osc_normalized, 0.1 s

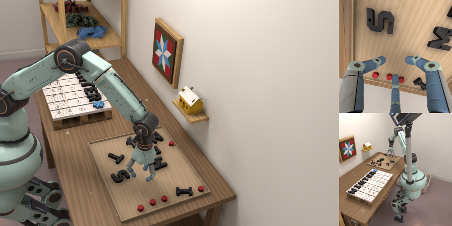R 385 -393 82, 0 1 -100, 97 -22 0, 50, tips 0 -33 146, 29 17 147, -29 17 146. Base. Camera -41 -1250 1077, 42 70 -58, 88 -46 9

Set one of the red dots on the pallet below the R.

[0.007, -0.147, -0.035, 0.000, 0.001, 0.014, 0.29, 0.000, 0.000, 0.000, 0.000, 0.000, 0.000, 0.000, 0.000, 0.000, 0.000, 0.000, 0.000]
